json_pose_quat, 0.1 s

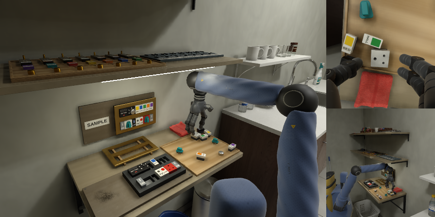R 744 -142 75, 0 1 -100, -58 82 1, 74, tips 0 -49 176, 15 48 178, -15 48 178. Base. Camera -209 233 602, 91 -17 -38, -17 -98 2
{"arm": {"position": [0.744, -0.142, 0.075], "rotation": [0.000, -0.304, 0.953, 0.003], "gripper": 0.074, "thumb": [0.000, -0.049, 0.176], "index": [0.015, 0.048, 0.178], "middle": [-0.015, 0.048, 0.178]}, "base": [0.000, 0.000, 0.000]}

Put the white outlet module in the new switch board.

{"arm": {"position": [0.744, -0.142, 0.071], "rotation": [0.001, -0.302, 0.953, 0.000], "gripper": 0.070, "thumb": [0.000, -0.045, 0.176], "index": [0.015, 0.044, 0.178], "middle": [-0.015, 0.044, 0.178]}}
